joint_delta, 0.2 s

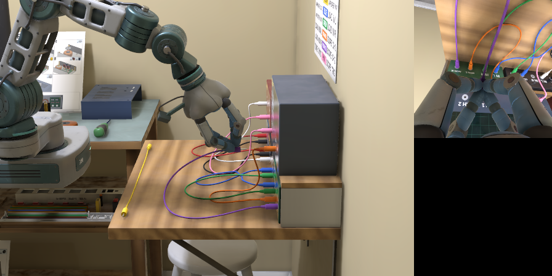R joints 91 -74 20 97 -18 34 -60, 566 -234 156, 50 11 -86, 45 81 36, 6, tips 0 -15 155, 12 0 155, 0 10 153, -7 0 152. Torso joints 552. Base. Camera 567 -1697 604, -4 96 -29, 100 3 -2

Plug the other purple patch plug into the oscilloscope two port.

R465523521466553509547494t500521487i469500476m500473480r526500480 B500500500
